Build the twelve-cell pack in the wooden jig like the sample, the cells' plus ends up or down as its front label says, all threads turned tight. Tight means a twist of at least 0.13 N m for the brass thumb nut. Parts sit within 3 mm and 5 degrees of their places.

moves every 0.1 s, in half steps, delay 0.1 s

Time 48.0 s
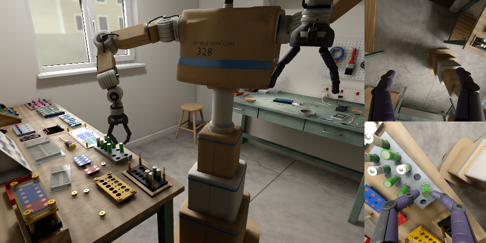C522 R427627498500600500600500503023t500480646i500520646e413515533 L579535396500600500410500543126t500575646i500426647e628460417

R502506501
R502500501
hold
R502498501
R502498501
hold
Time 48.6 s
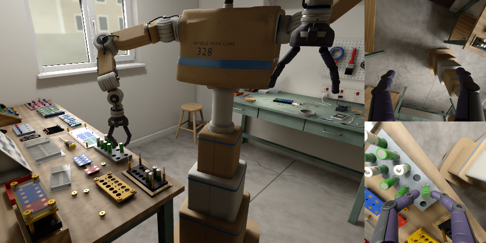C522 R427629498500600500600500503023t500480646i500520646e414517532 L579535396500600500410500543126t500575646i500426647e628460417

hold
hold
hold
R504496500
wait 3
Rt500504500i500496500
R502498501498498499500
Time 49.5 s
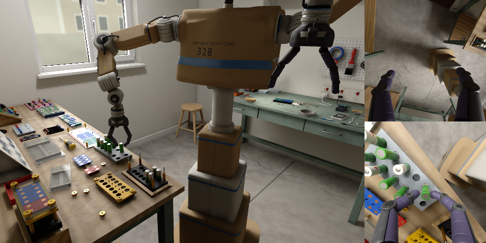C522 R427629498500600500600500503023t500480646i500520646e414517532 L579535396500600500410500543126t500575646i500426647e628460417

Rt500504500i500496500
R502498501500500500500t500504500i500495500
Rt500504500i500500501
R502492501t500505498i500492497
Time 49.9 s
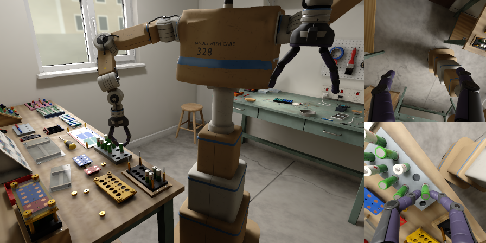C522 R427629498500600500600500503015t500484646i500516647e414517532 L579535396500600500410500543126t500575646i500426647e628460417

R502472501t500510495i500483492
R502448501t500514493i500475487
R503418502i500477489
R504400500t500515494
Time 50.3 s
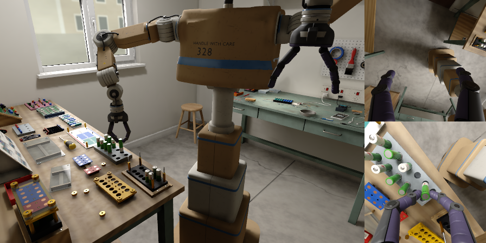C522 R427621498500600500600500503012t500486645i500514646e413514534 L579535396500600500410500543126t500575646i500426647e628460417

R515404488500496500500
R528420470502488501500
R548450445502476501500e500484429
R566482425503466499500e506494393
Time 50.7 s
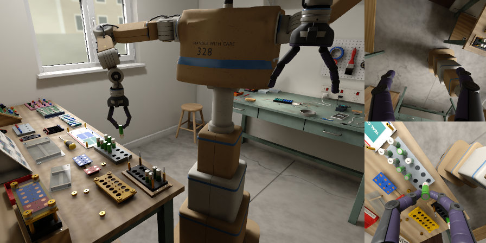C522 R431603494500600499600501510012t500486645i500514646e412507537 L579535396500600500410500543126t500575646i500426647e628460417

R574496419501464498500e518502381
R577496418500464500500
R577496418500462500500
R577496418500462500500
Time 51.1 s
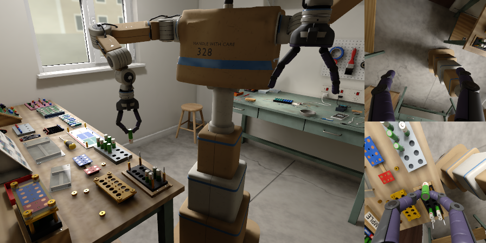C522 R447602476500600500593500536012t500486645i500514646e415506514 L579535396500600500410500543126t500575646i500426647e628460417

R574496419498464499500
R574496419498464499500
R566500428498464499500
R558504437498466499500
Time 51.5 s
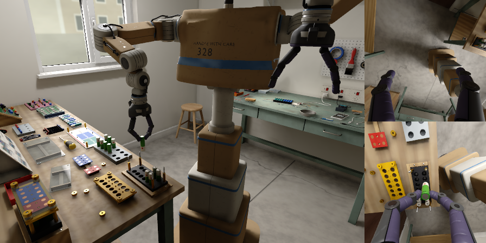C522 R463602458500600500580500561012t500486645i500514646e427508492 L579535396500600500410500543126t500575646i500426647e628460417

R537516460497480501500
R520526479
R505520496
R502506501
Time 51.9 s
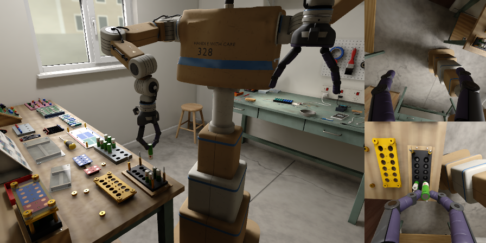C522 R470607450500600500571500570012t500486645i500514646e436511483 L579535396500600500410500543126t500575646i500426647e628460417

R501500503
hold
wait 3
R498498503
R497498505
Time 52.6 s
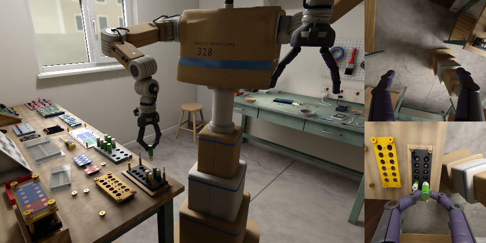C522 R470607450500600499572501570012t500486645i500514646e436511482 L579535396500600500410500543126t500575646i500426647e628460417

hold
hold
hold
R501522503e508510495
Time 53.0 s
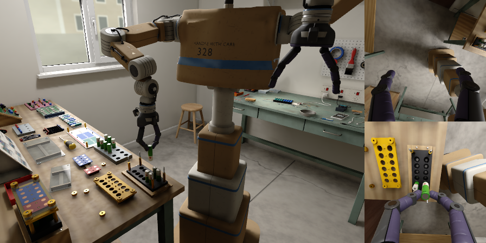C522 R470607450500600499572501570012t500486645i500514646e436512483 L579535396500600500410500543126t500575646i500426647e628460417

R501550503e517528492
R499568502
R499572502
R500560504
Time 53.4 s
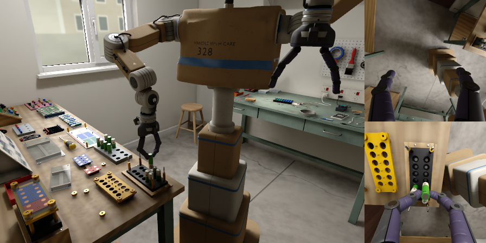C522 R469619450500600500572500570012t500486645i500514646e438517482 L579535396500600500410500543126t500575646i500426647e628460417

R500538504
R501526503
R501520503
R501510503
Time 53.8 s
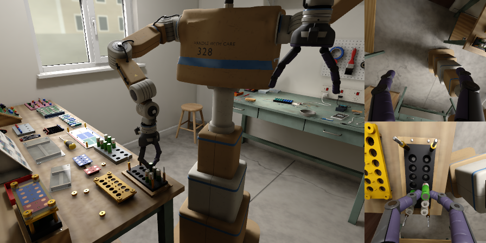C522 R470628450500600500572500570012t500486645i500514646e441524482 L579535396500600500410500543126t500575646i500426647e629460417

R499504502
hold
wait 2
Rt500507497i500488496
R500500504500498500500t500499500i500499500
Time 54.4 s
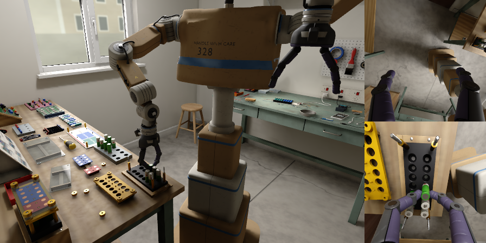C522 R469629450500600499572501570012t500486645i500515646e442525482 L579535396500600500410500543126t500575646i500426647e628460417

Rt500498500i500502500
R501494503500502500500t500497500i500503500
R501474503
R497450505
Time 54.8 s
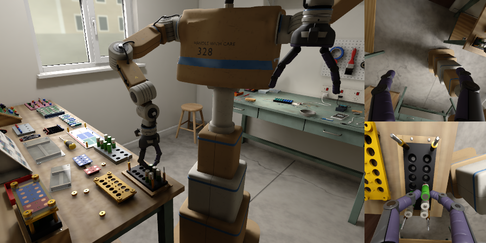C522 R470629450500600499571500570017t500483646i500517646e442525482 L579535396500600500410500543126t500575646i500426647e628460417

R487430513500504500500t500499500i500501500
R472426525500508500500t500498500i500501500
R448450545500518500500i500502500
R429480561501528498500e441480560
